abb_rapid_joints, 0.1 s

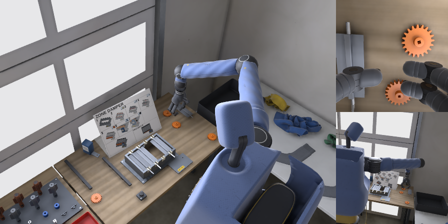R joints 91 61 -120 80 -62 5 27, 747 -640 76, -1 0 -100, 10 99 0, 26, tips 0 -25 159, 15 24 160, -15 23 161. Torso joints 899. Base. Camera -164 689 1736, 42 -55 -72, -76 -64 5
MoveAbsJ [90.8,60.6,-119.7,80.4,-61.8,4.7,27.0], vmax, fine, tool0;
g_MoveTo 25.8;
Set_thumb [0.0,-24.7,158.9];
Set_index [15.2,23.7,160.1];
Set_middle [-15.2,23.4,160.6];
Set_torso [898.9];
Set_base [0.0,0.0,0.0];

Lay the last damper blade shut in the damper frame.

MoveAbsJ [89.4,60.2,-119.9,73.4,-60.8,7.2,21.4], vmax, fine, tool0;
g_MoveTo 25.9;
Set_thumb [0.0,-25.0,159.5];
Set_index [15.2,23.8,160.1];
Set_middle [-15.2,23.5,160.5];
